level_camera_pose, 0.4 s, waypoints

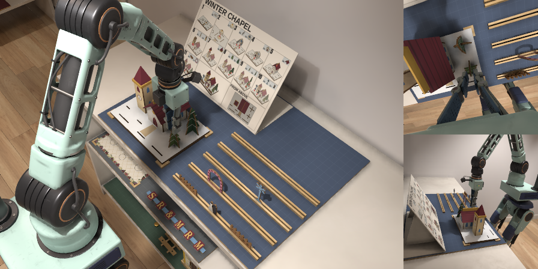R -89 981 849, 0 100 0, 66 0 -75, 15. Base. Camera 1914, 0 77 64, 100 0 0
R478745462500600500566500425015 B500500500

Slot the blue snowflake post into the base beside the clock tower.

R479738462500600500560500420022
